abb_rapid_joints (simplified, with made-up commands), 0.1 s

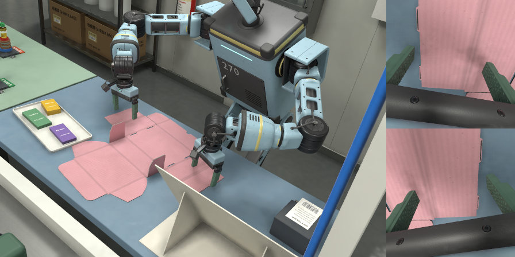R joints 112 44 -96 96 88 -78 44, 530 -229 26, -1 7 -100, 13 -99 -7, 100. L joints 99 45 -79 95 80 -87 42, 531 240 24, -1 -6 -100, -12 -99 6, 100. Torso joints 402. Base. Camera 1375 912 933, -62 -55 -56, -72 68 12
T_ROB_R: MoveAbsJ [111.9,44.4,-96.2,95.6,88.5,-77.7,43.7], v10, fine, tool0;
T_ROB_R: g_MoveTo 99.6;
T_ROB_L: MoveAbsJ [99.4,44.9,-78.9,95.4,80.1,-87.4,42.3], v10, fine, tool0;
T_ROB_L: g_MoveTo 100.4;
Set_torso [401.6];
Set_base [0.0,0.0,0.0];

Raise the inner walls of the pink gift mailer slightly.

T_ROB_R: MoveAbsJ [111.6,44.3,-96.3,95.6,88.3,-77.5,43.9], v20, fine, tool0;
T_ROB_L: MoveAbsJ [99.3,44.9,-78.9,95.3,80.0,-87.2,42.2], v10, fine, tool0;
Set_base [0.1,0.0,0.0];
